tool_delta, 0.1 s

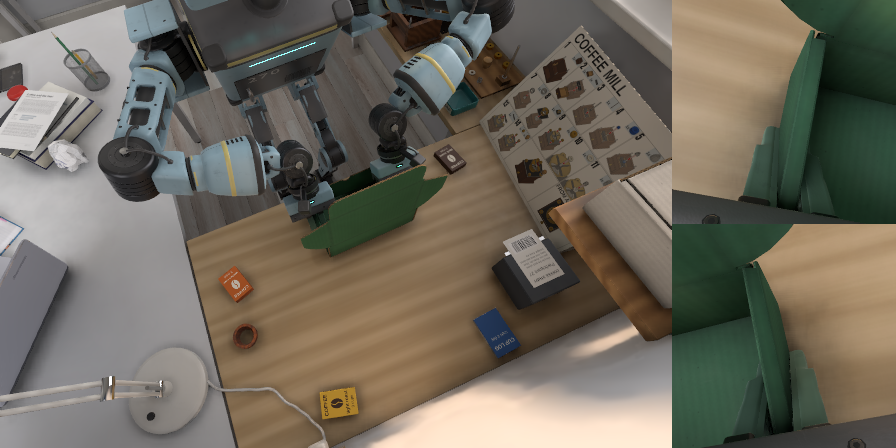R -83 790 323, 22 84 -50, -92 1 -39, 11. L 121 794 417, 21 85 -48, -91 -1 -41, 9. Base. Camera 816, -5 91 40, 100 6 0

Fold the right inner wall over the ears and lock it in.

R490502521499499500497 L497500509499502500496 B500500500
